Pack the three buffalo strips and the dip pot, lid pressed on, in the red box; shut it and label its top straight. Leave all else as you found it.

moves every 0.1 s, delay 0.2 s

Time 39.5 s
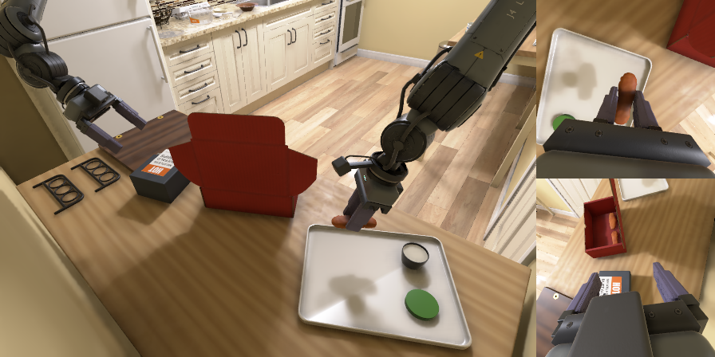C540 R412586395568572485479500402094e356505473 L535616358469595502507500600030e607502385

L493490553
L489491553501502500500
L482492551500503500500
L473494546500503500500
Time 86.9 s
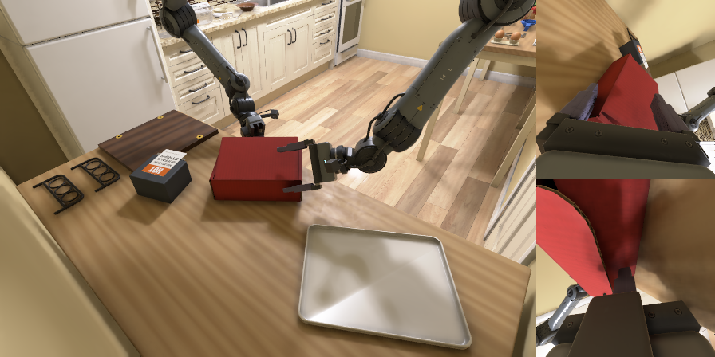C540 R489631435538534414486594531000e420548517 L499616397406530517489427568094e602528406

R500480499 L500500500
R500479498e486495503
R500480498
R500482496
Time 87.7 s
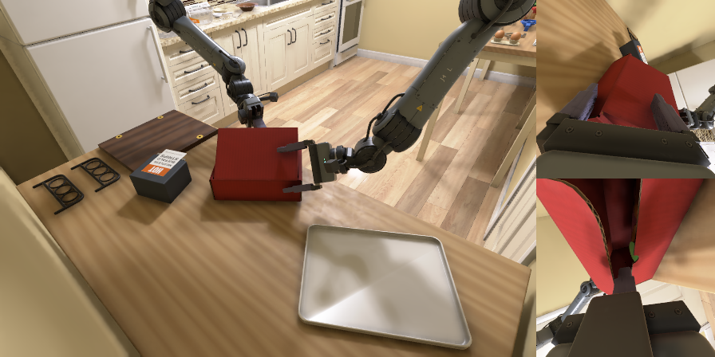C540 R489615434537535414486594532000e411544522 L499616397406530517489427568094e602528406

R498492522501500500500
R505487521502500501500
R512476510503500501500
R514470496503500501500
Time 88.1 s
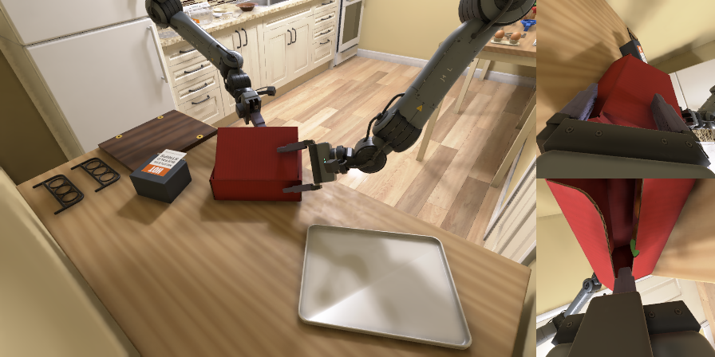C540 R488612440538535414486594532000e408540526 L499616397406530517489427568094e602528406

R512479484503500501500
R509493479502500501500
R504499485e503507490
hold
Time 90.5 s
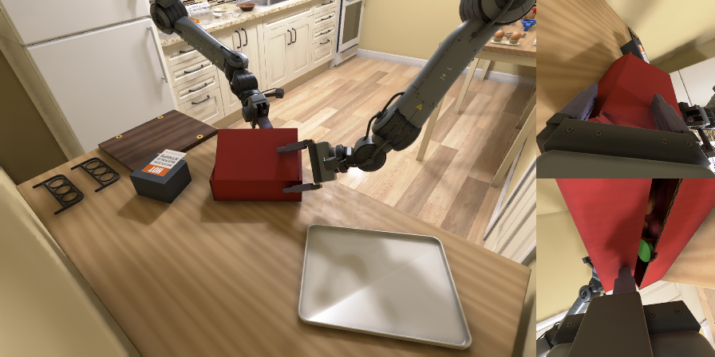C540 R493612428537541416484591537000e413545520 L499617397407532515488431572094e602527406

R500505504 L502505503492501497500
R500505504 L502505504492501497500
R500504503 L502505504493500498500
R500502502 L502505504494500499500
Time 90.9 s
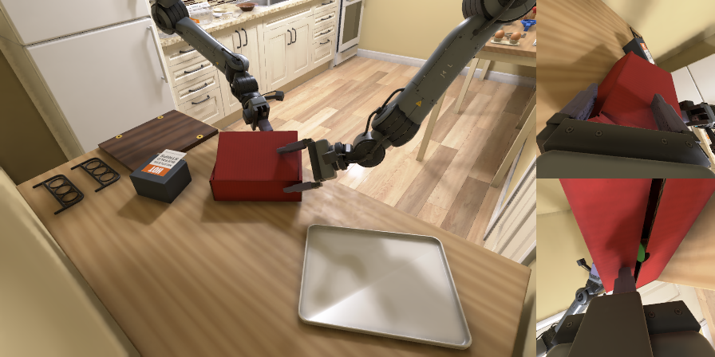C540 R494615429537541417484591538000e413545520 L499617398407536513487439578094e603526407

R500501501
hold
hold
hold
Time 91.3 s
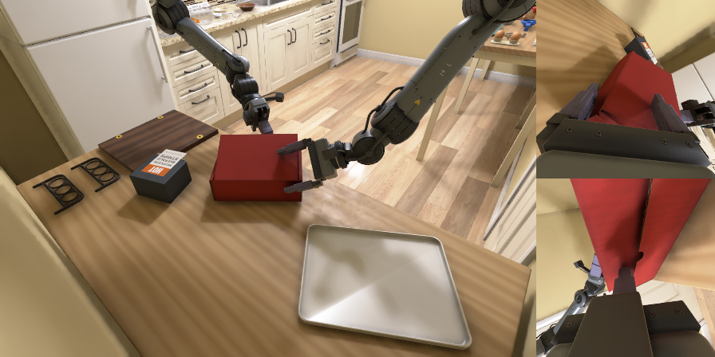C540 R493616430537541417484591538000e414545520 L499618398407537510486444581094e604526408

R500499501500499500500 L501504504494501499500
R500498504 L502506505490500499500
R499493511 L502508506488500499500
R495487518499501500530 L501509505486500499500
R476485517499507500500e488487516 L500507502486500500500
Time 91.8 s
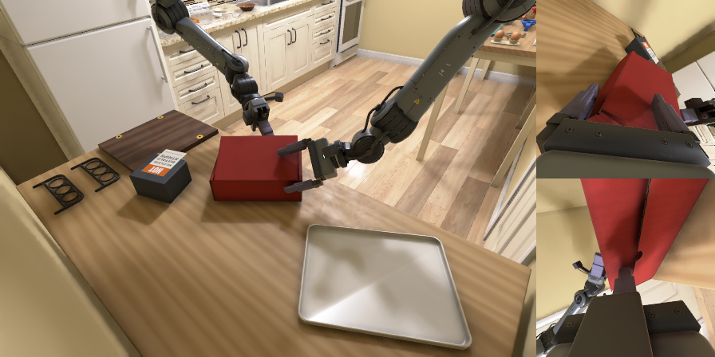C540 R493616431538542417483591538000e413545520 L500618398407537507486449585094e604527409

R456484509498514500500e487485519 L500506500487500500500
R448484505498517500500e490484520 L500506500488500500500
R451485506498517500500e493485519 L500506501489500500500
R469491504499511500500 L500504501493500499500
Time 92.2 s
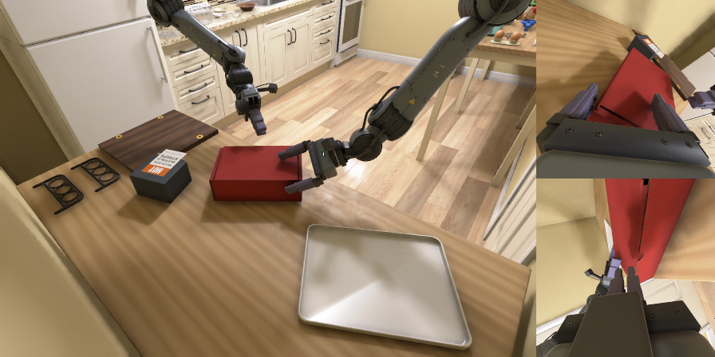C540 R483610437529540413487592538017e408540527 L500621400407537500486466593094e604528412

R489497502
hold
hold
hold
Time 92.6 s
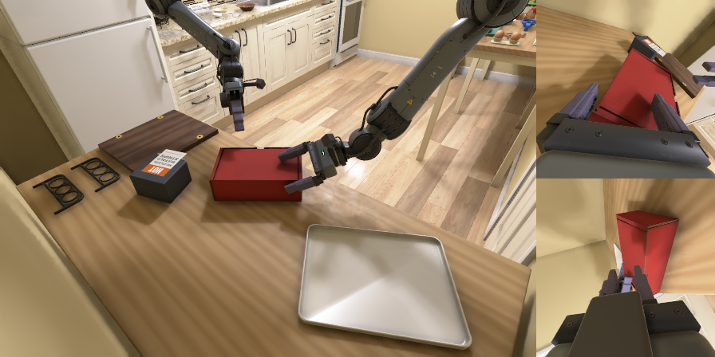C540 R469606439514539409494592538030e406535532 L500621400407536497486474595094e604529413

L501506501497500498500
hold
R499501501
hold
hold
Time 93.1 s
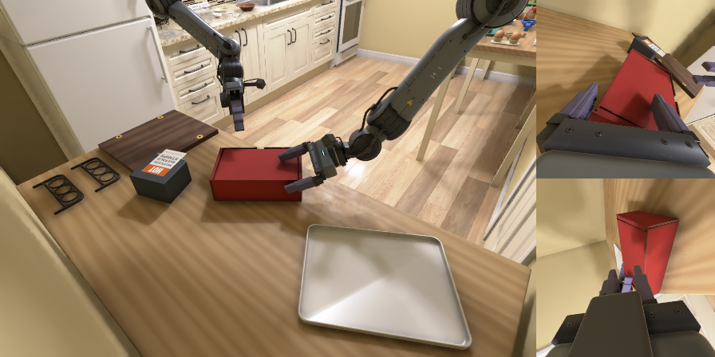C540 R470606439514539409493592538030e406535532 L500621400406535497487474596094e604529413

hold
R477496502499508500500 L509488495
R455493504499515500500 L518471490
R449495503499517500500 L529465489498500499500
R447501500498518500500 L537471493
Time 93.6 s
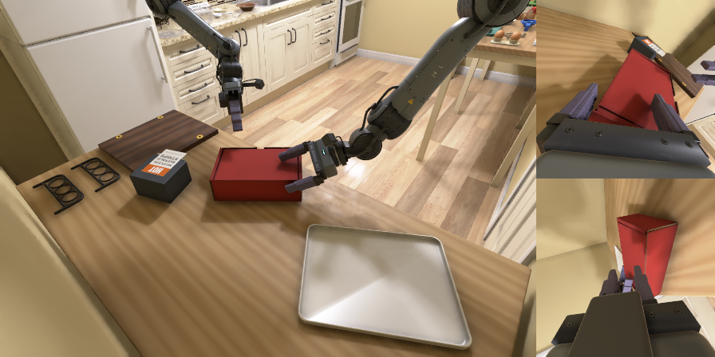C540 R465606439510538408495592538030e406535533 L501619399407536496486474596094e605527412

R448509498498518500500e507501501 L541475495
R449514496498518500500e510506497 L542477496
R452516495498518500500e515510496 L543478496
R459516496499517500500e517511495 L540479497
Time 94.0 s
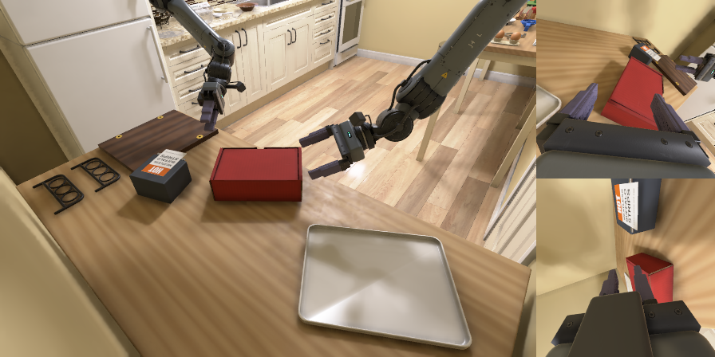C540 R442606440486536408505593536030e407532537 L516606396407537496486476596094e616510409

R473512497500511500500 L524487498
R485507498 L507496499
R492503501
L500501500
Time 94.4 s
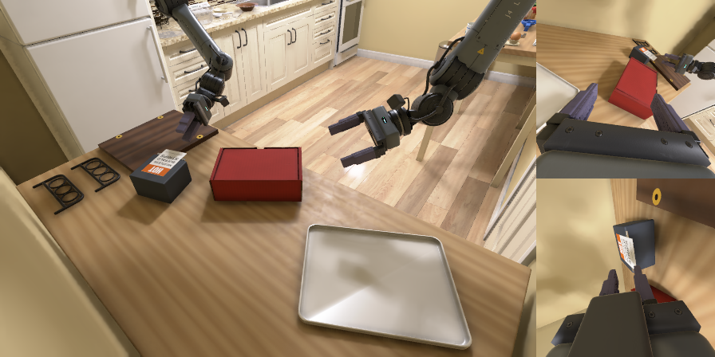C540 R425612437465534413513594532030e412536535 L532598394407537496486476596094e622497407

hold
hold
hold
hold
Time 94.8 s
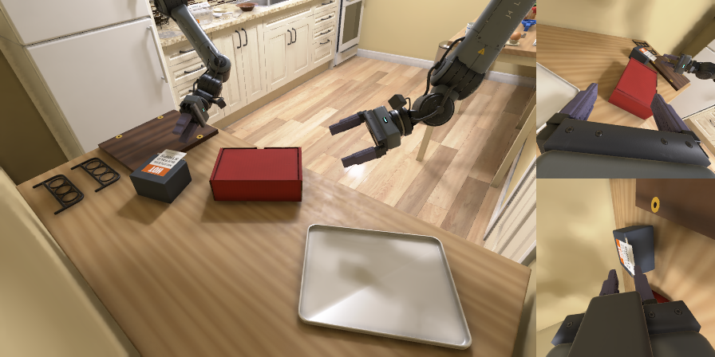C540 R423613438465535413513594532030e412536535 L532598394407537496486476596094e622497407

R501500499
hold
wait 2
R497505491
R494510483
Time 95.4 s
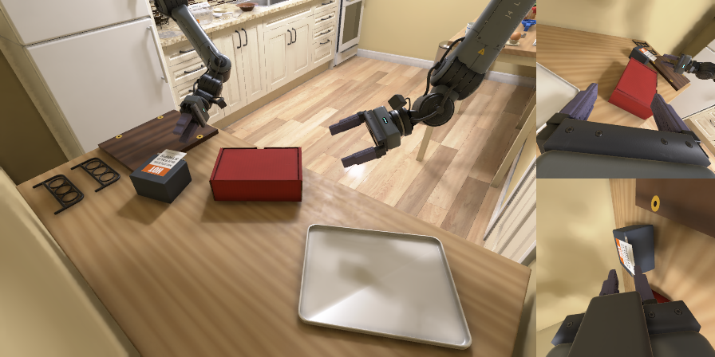C540 R423613437465535413513594532030e412536535 L532598394407537496486476596094e622497407

R492511480
R493510482500500500470
R494508486
R496505490
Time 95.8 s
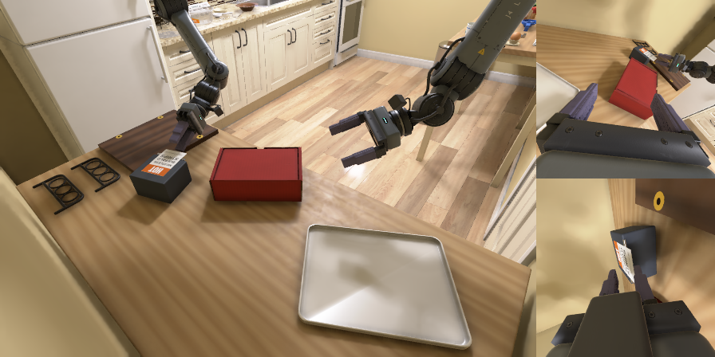C540 R421617431465535413513594532030e412539531 L532598394407537496486476596094e622497407

R498502495
hold
hold
hold
